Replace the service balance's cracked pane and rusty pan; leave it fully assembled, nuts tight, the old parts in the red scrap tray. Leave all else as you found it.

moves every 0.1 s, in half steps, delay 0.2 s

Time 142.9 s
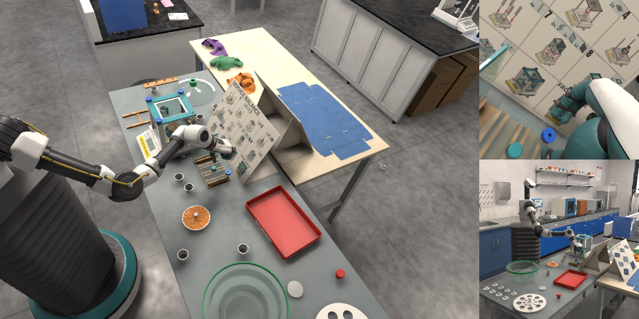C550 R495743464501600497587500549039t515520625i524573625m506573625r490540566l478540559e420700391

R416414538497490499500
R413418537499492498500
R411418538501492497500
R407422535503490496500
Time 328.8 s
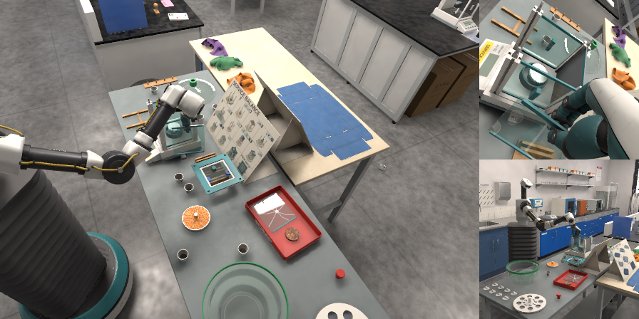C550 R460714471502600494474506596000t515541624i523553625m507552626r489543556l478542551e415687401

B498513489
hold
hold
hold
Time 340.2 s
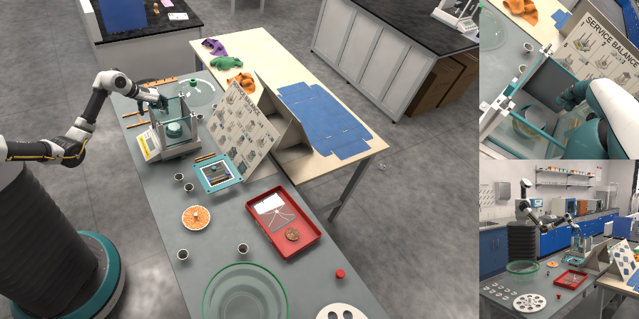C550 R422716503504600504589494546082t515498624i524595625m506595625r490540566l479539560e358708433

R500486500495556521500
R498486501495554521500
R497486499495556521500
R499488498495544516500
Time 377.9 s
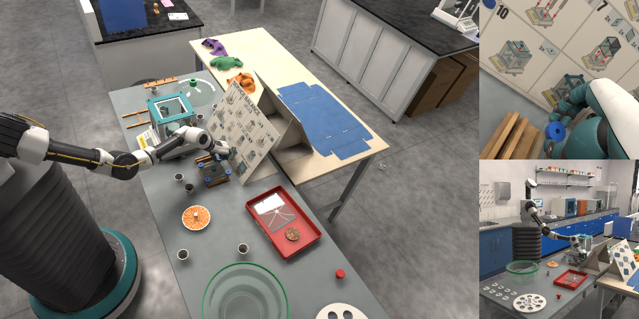C550 R494765479500600500589500545020t515530624i524564625m506565625r490540565l479539559e410705417

Ri498491497r500500497l500500498
Rr500500497l500500498
hold
R497484499r500501497l500501498
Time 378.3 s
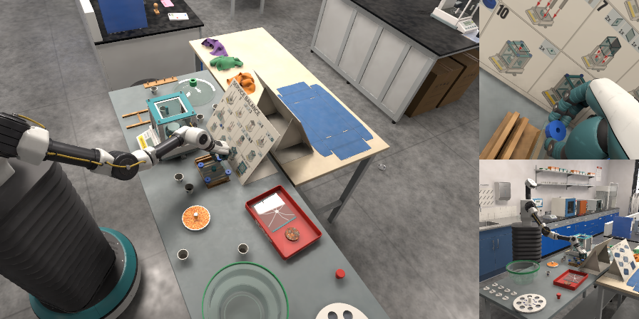C550 R494765479500600500589500545018t515531624i524564625m506565625r491540561l479539555e410705417

R497464499
R496438505501496502500
R493420513504490507500t501516495r499501499l500501499
R486408533502484508500
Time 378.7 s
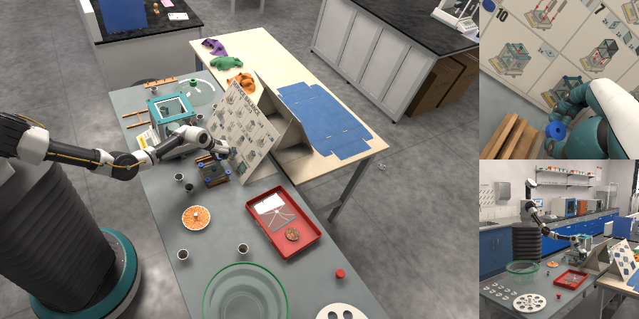C550 R494762479500600500589500545018t515531624i524564625m506565625r491540558l479540553e411705416

R478400551498476501500
R471396571494472494500r500501499l500501499
R468400575492470490500
R466402578493470492500
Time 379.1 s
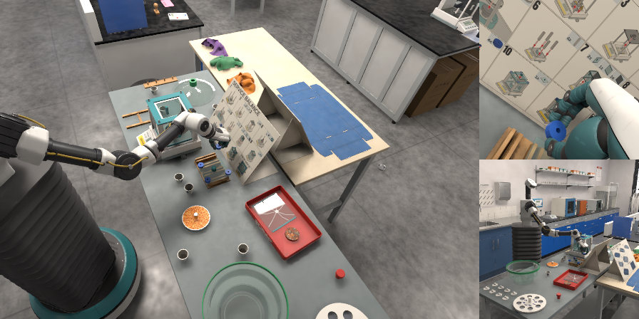C550 R492746484497600501584502554018t515531624i524564625m506565625r490541557l478541552e414702416

R462404576497470499500
R458406576503468505500
R451412573507466508500
R445416574508464507500
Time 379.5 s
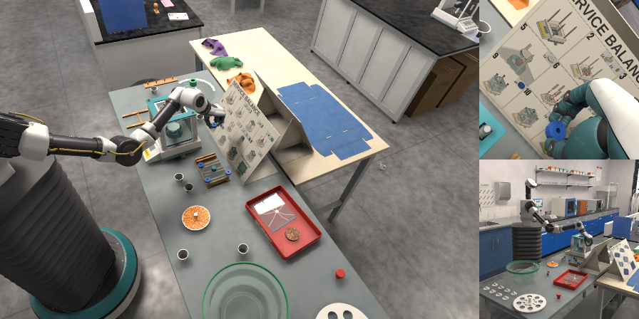C550 R486727500502600497572501570018t515531624i524564625m506565625r490542556l478542551e413696428

R434422575510464506500
R428432576508466502500
R417446578506468499500
R408462578502472495500
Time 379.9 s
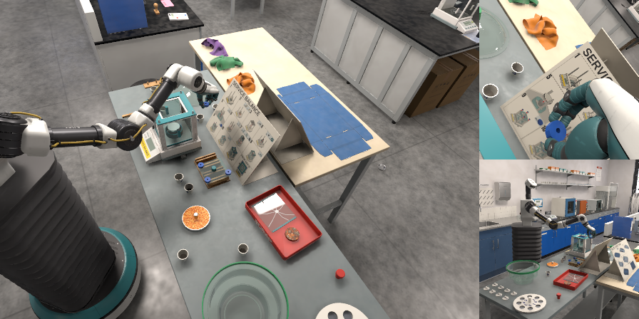C550 R475712514497600501553500585018t515531624i524564625m506565625r490542556l478542551e411688439

R400478576498474492500
R404494567496478493500
R419506552495482498500
R444510531496488502500
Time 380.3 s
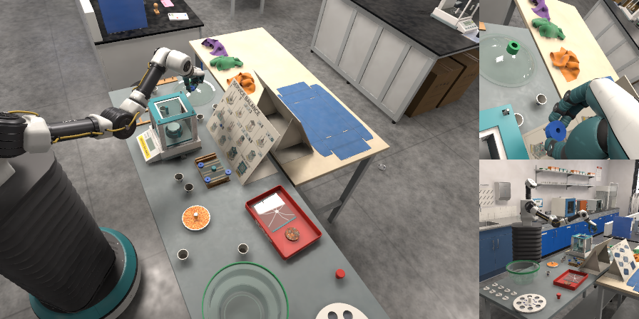C550 R459704530500600503536498593018t515531624i524564625m506565625r490542556l478542551e403685449

R475502512498494501500
R493498499
hold
hold
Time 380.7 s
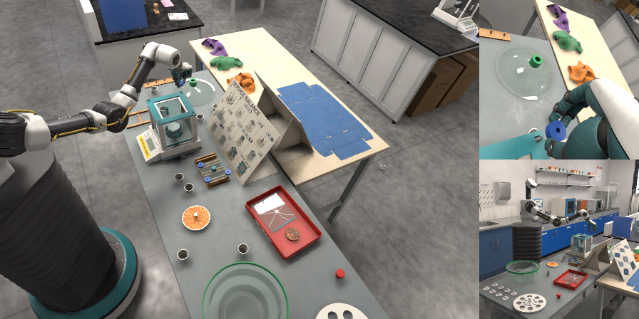C550 R447706537500600500527500596018t515531624i524564625m506565625r490542556l478542551e397685454

R495508498
R494518497500498500500
R495526496
R497524495
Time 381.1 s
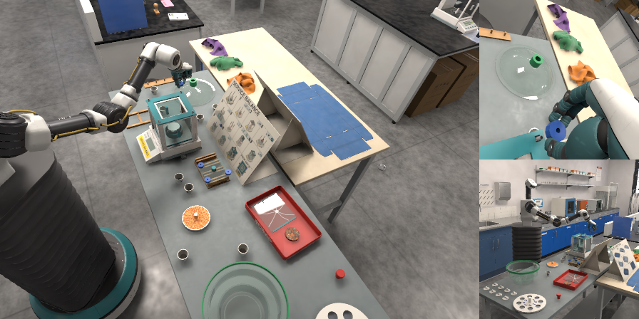C550 R447706537500600500527500596018t515531624i524564625m506565625r490542556l478542551e397685454

R495522496
R496518497
R496516500
R496516497
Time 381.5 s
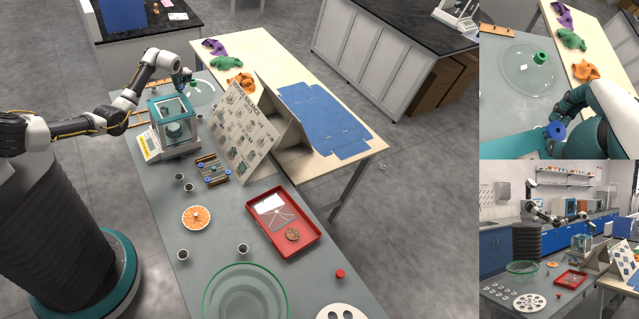C550 R447712536500600500526500597018t515531624i524564625m506565625r490542556l478542551e396688452

R496510497
hold
hold
Rt502512496i499493498m500494498r500501500
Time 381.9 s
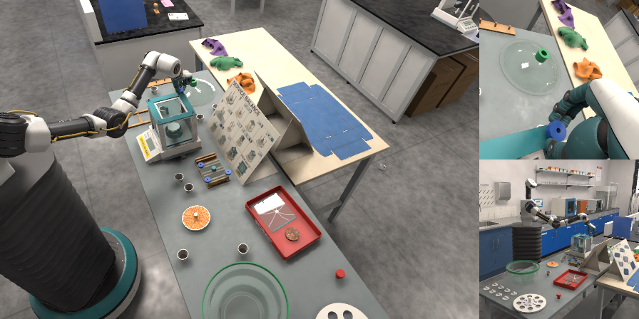C550 R447715536500600500526500597018t515531624i524564625m506565625r490542556l478542551e396689452

Rt501504499i500498499m500498499
Rt500499500i500501500m500501500r500499500
Rt500497500i500503500m500503500r500499500
Rt500495500i500505500m500505500
Rt500492500i500507500m500507500r500500503l500498504
Rt500494500i500505500r500499504l500499503
Rt500497500i500502501m500501501r500499507l501498505
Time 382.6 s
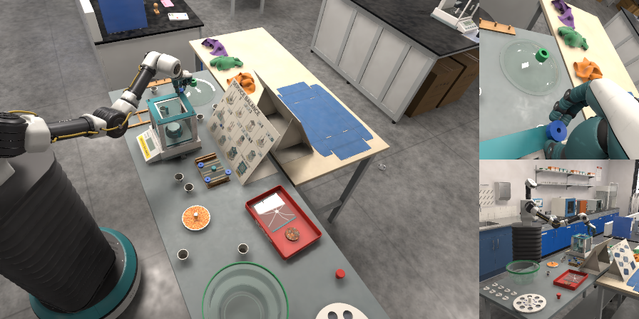C550 R447716536500600500526500597025t515527624i524567625m506568624r490542556l478542551e396689452

R501494497l500500503
R519494494r500500504l500500503
R539494492l500500502
R536496503r500500502
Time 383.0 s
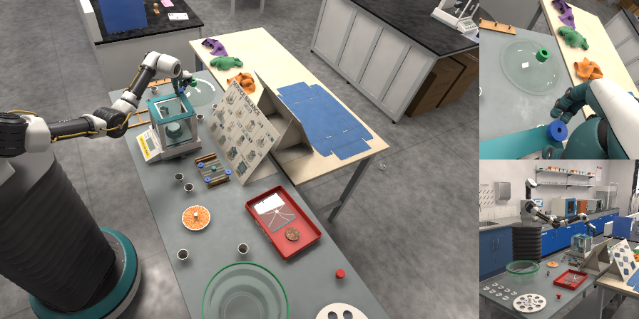C550 R447716536500600500526500597035t515522624i524572626m506572625r490540563l478540556e396689452

R513496516l501500501
R458496528l501500501
R418496525
R419496499l500499501
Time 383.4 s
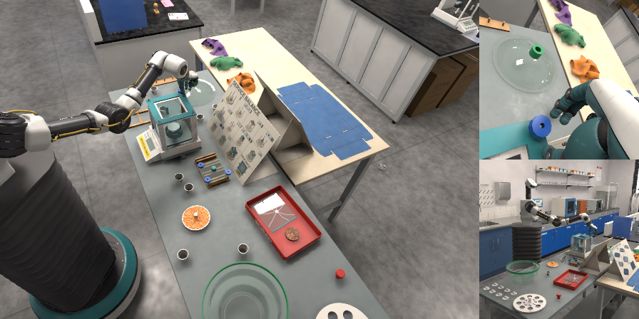C550 R453716537500600500526500597034t515522624i524571626m506571625r490540566l478540558e399684454

R457496471t505505500
R527496453t502502500
R577498462
R577496494
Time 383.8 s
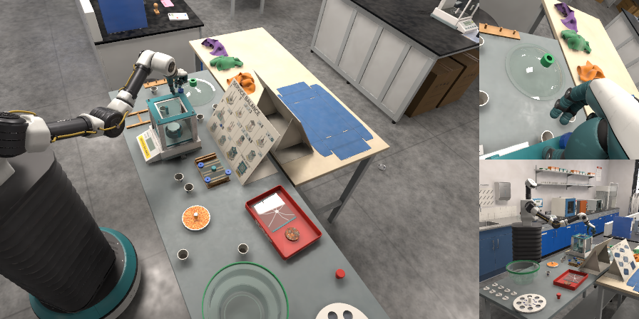C550 R441715538500600500526500597035t514522624i524571626m506571625r490540566l479539559e393692452

R538498527i499499499
R467496543
R416494535
R418496500
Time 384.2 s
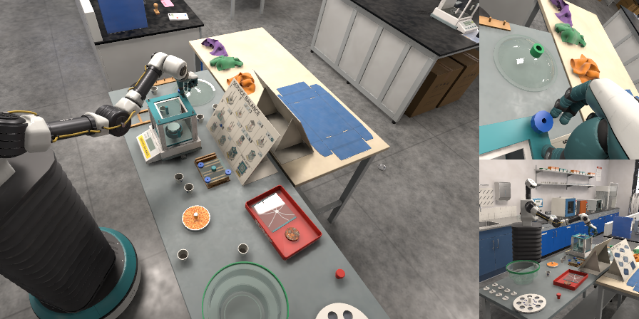C550 R453716536500600500526500597034t515522624i524571626m506572626r490540566l479539560e399685453

R454496471
R527496453
R577498462
R578496496
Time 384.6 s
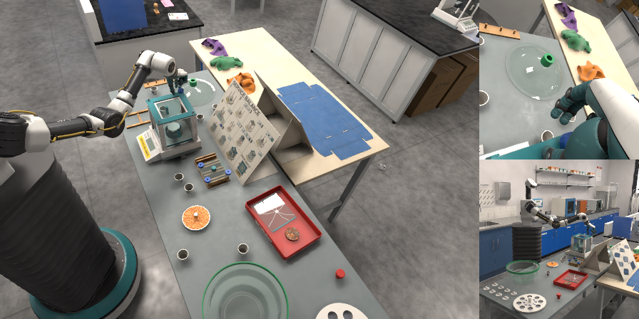C550 R441716538500600500526500597035t515522624i524571625m506571625r490540566l479539560e393692452

R540498526
R466494542
R415494536
R419496502
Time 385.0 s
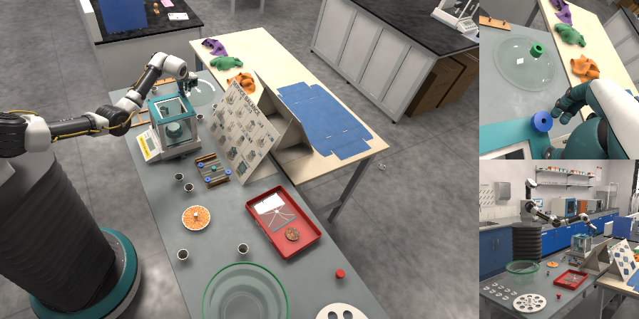C550 R453716536500600500526500597035t515522624i524572625m506572626r490540566l479539560e399685453

R455496472t504504500
R529498454
R577498462
R578496496
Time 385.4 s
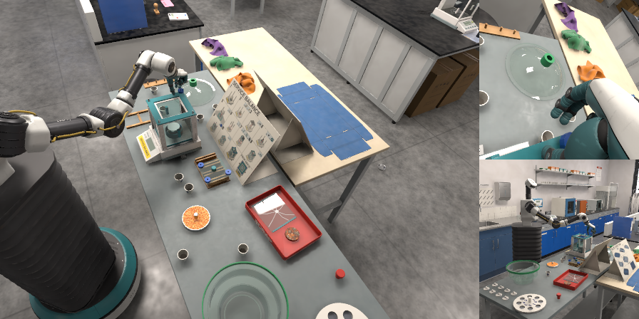C550 R441716537501600500526500597034t515522624i524572625m506571625r490540566l479539560e394693451

R538496527
R466496542
R416496535
R420496501
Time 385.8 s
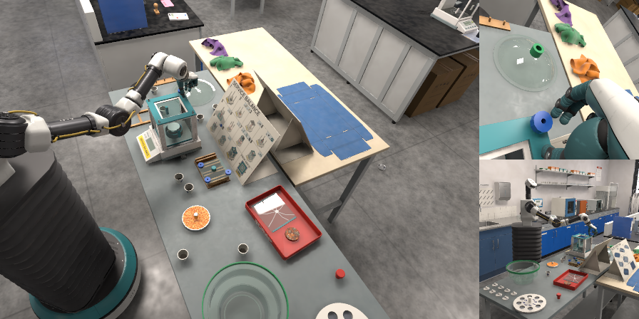C550 R453716536500600500526500597034t515522624i524572625m506572626r490540566l479539560e399685453

R455496472
R527498453
R576498460
R576496497
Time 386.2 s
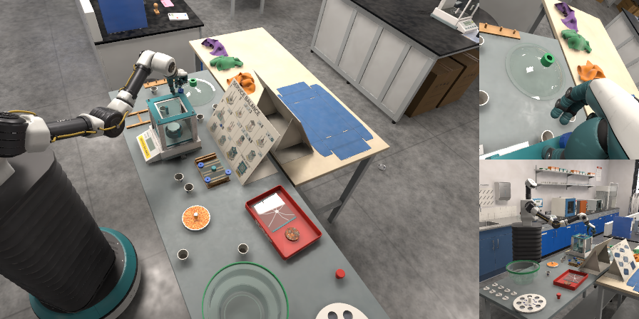C550 R441716538500600500526500597035t515522625i524572625m506571625r490540566l479539560e393692452

R538496527
R467496543
R416496535
R420496501
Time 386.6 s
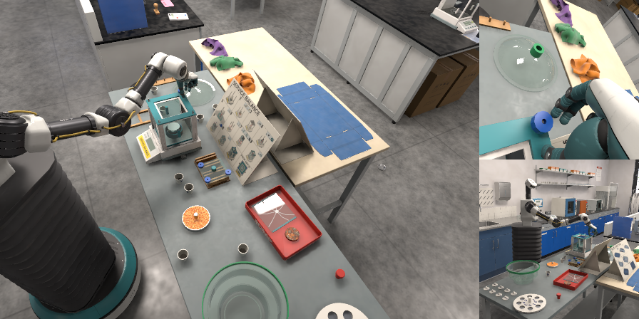C550 R453716536500600500526500597035t515522625i524572625m506572626r490540566l479539560e399685453

R454496471
R527498453
R577498462
R579498495
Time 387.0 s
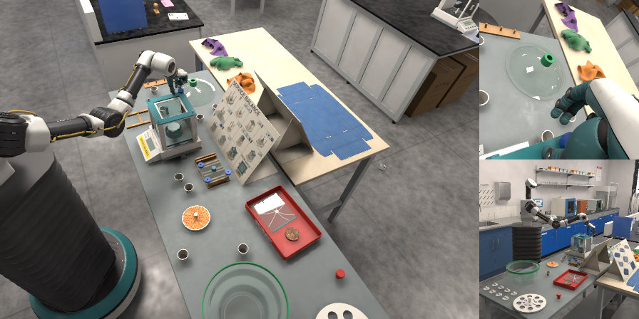C550 R441716537500600500526500597034t515522625i524572625m506571625r490540566l479539560e394693451

R540498526
R466496542
R416498535
R419498502
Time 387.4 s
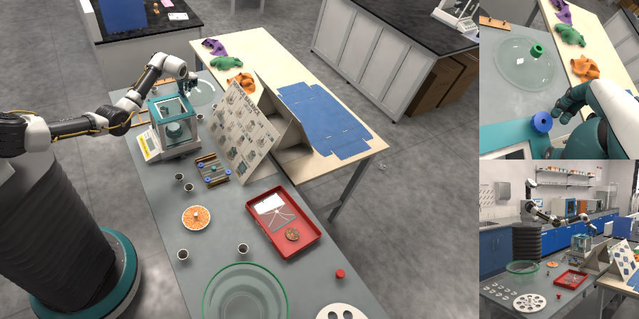C550 R453716536500600500526500597035t516522625i524572625m506572626r490540566l479539560e399685453

R455498472
R527498453t503503500
R577498462
R577498494
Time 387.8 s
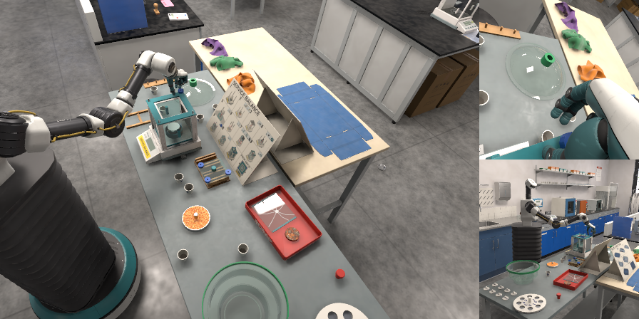C550 R441716538500600500526500597034t515522624i524572625m506571625r490540566l479539560e393692452

R540498526t499499500
R468498541
R419498536
R419498502t499500500
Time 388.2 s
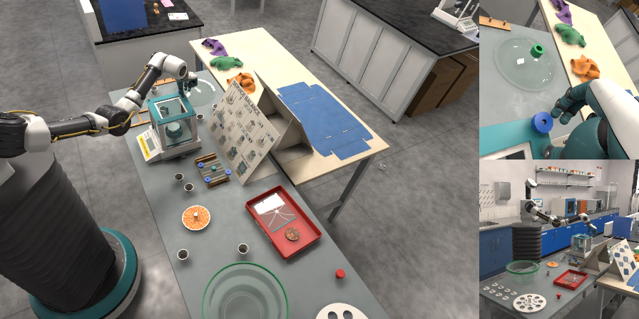C550 R453716536500600500526500597034t517523625i524572625m506572626r490540566l479539560e399685453

R452498472t506504500
R525498454
R576498460t503501500
R577498494
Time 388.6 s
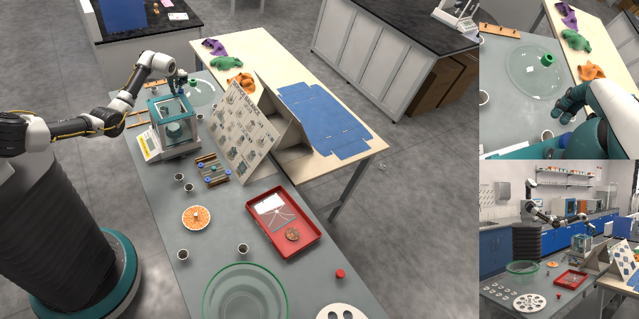C550 R441716538500600500526500597034t514522624i524572625m506571625r490540566l479539560e393692452

R540498526t500499500i500499500
R469498542t498499500
R417498537
R417498503t499501500
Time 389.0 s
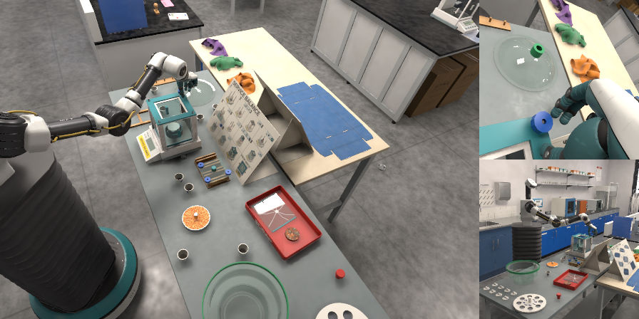C550 R453716536500600500526500597034t517522624i524572625m506572626r490540566l479539560e399685453

R452498472t505504500
R527498453t503503500
R574498459t502501500
R563498486
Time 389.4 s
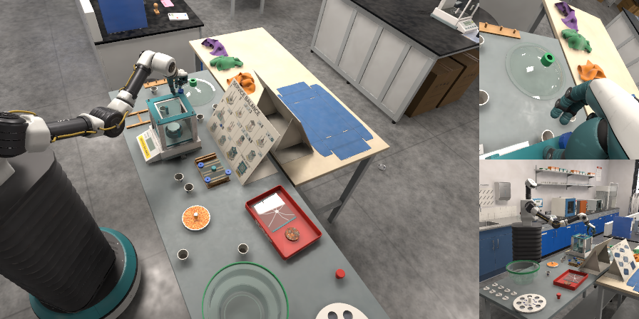C550 R441716538500600500526500597034t514523624i524572625m506571625r490540566l479539560e393692452

R521496509t500499500
R481498520i499497500
R466498517t498500500i500499500
R473498508
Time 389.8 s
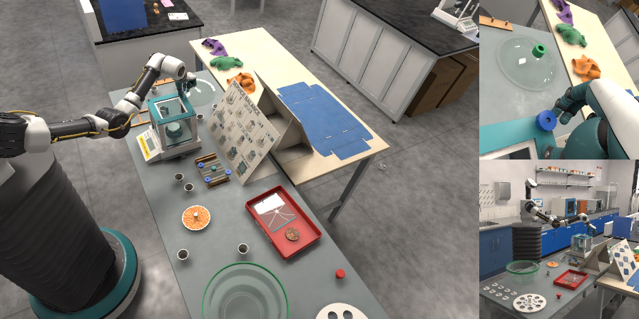C550 R451716534500600500526500597034t516523624i524572625m506572626r490540566l479539560e398688451

hold
hold
Rt501500500
hold
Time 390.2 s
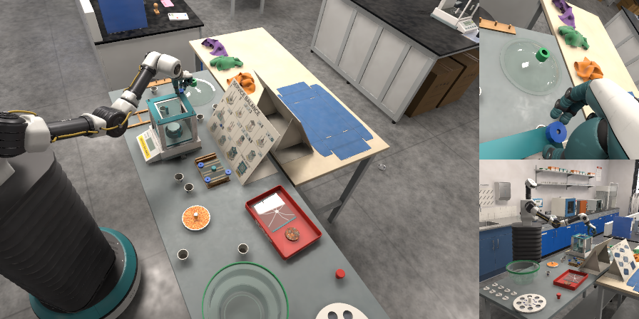C550 R447716537500600500526500597034t514522624i524571625m506571626r490540566l479539560e396689452

R509496495
R528496489
R539496492500502500500
R529496507
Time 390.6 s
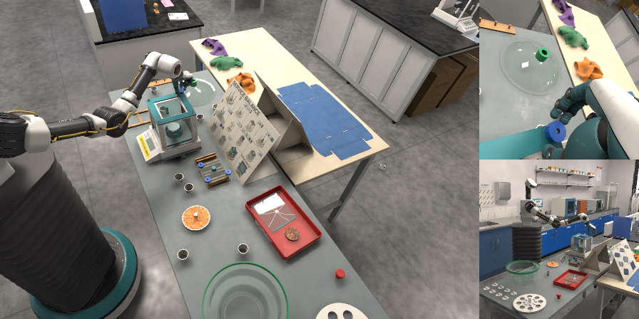C550 R447716537500600500526500597033t515523624i524571625m506571625r490540566l479539560e396689452

R489496522t499499501
R433496532
R415496515
R431498483t504502500
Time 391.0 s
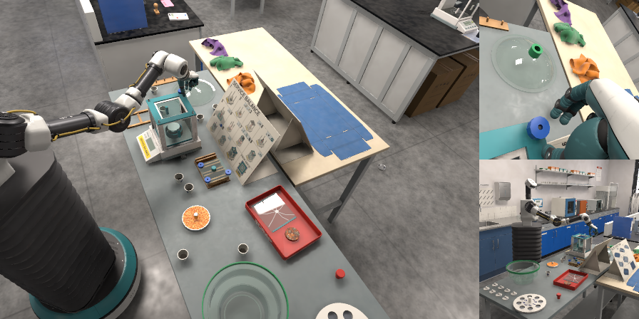C550 R453716538499600499527501596034t515522624i524571625m506571625r490540566l479539560e398683454

R489498460t505504499
R554498454
R581498478
R565498510
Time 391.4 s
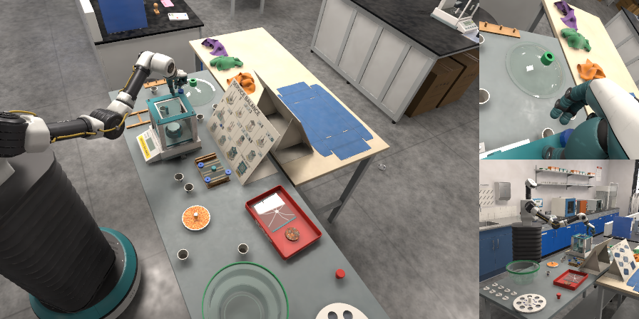C550 R441716537500600500527500596034t515523625i524571625m506571625r490540566l479539560e393693451

R505496534t499500500
R436496542
R413496521
R430496486
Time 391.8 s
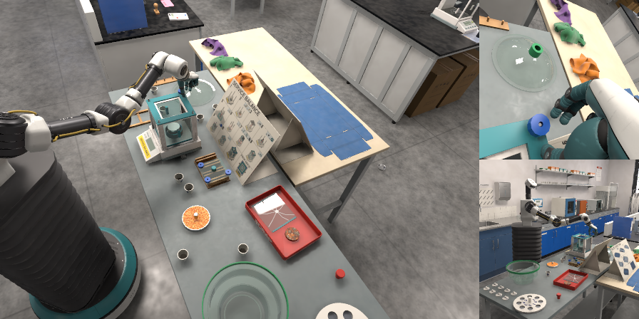C550 R453716537499600500527501596034t516522624i524571625m506571626r490540566l479539560e398684454

R491496459
R556496453
R583496477
R566498512
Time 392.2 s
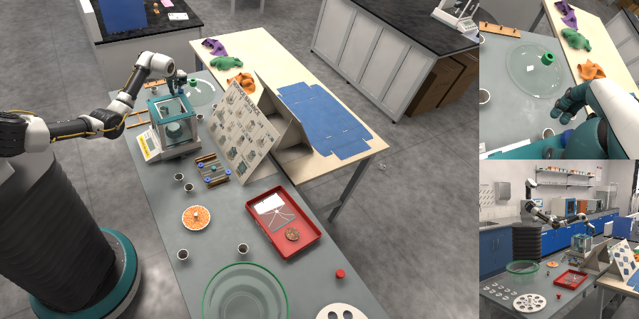C550 R441716537500600500526500596034t515522624i524571625m506571625r490540566l479539560e393693451

R505496534
R436496542
R413496521
R430496486
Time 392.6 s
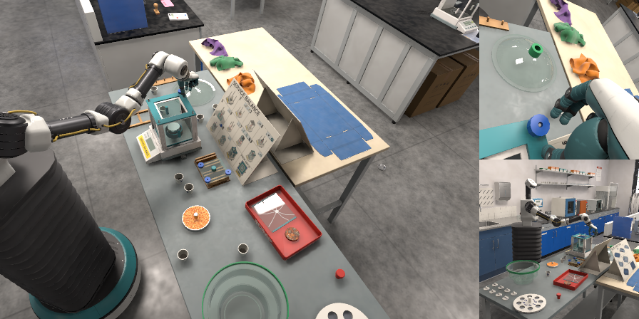C550 R453716537499600500527501596034t515522624i524571625m506571626r490540566l479539560e398684454

R491496459t504504500
R558496452t501501500
R576496472
R546498497
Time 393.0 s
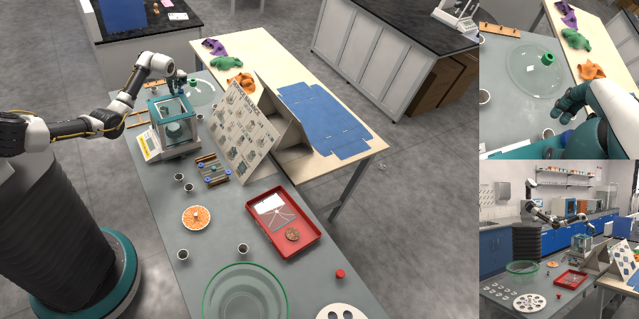C550 R441716537500600500526500596034t515522624i524571625m506571625r490540566l479539560e393693451

R502498515
R471496518
R467496511
hold
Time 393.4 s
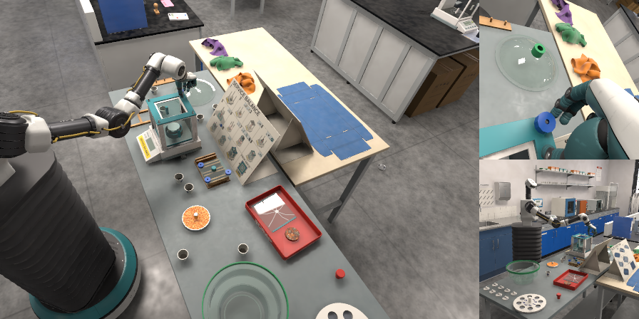C550 R451716535499600500527500596034t515522624i524571625m506571626r490540566l479539560e398688451

hold
hold
R499496498
hold
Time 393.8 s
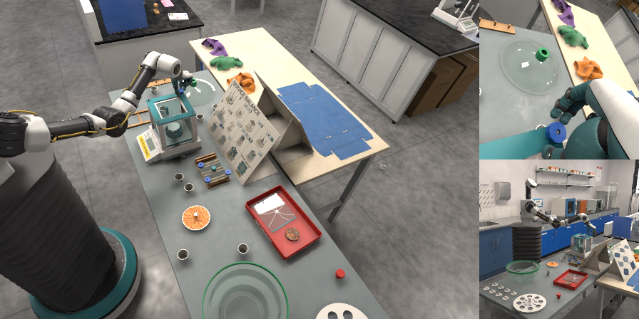C550 R447716537500600500527500596034t515522624i524571625m506571625r490540566l479539560e396689452

hold
R495494498502498499500
R496494497502478499500
R498496496500440500500
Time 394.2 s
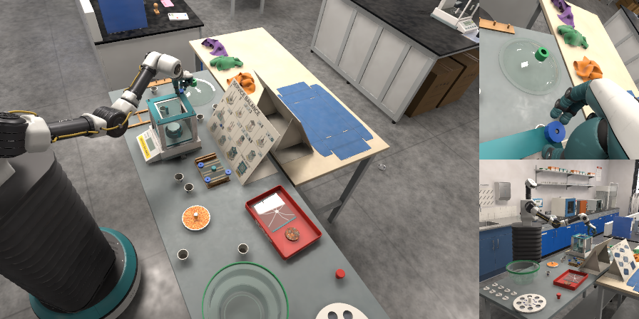C550 R447716537500600500527500596034t515522624i524571625m506571625r490540566l479539560e396689452

R498494496500422500500
R498494496502444499500
R496494497502476499500
hold
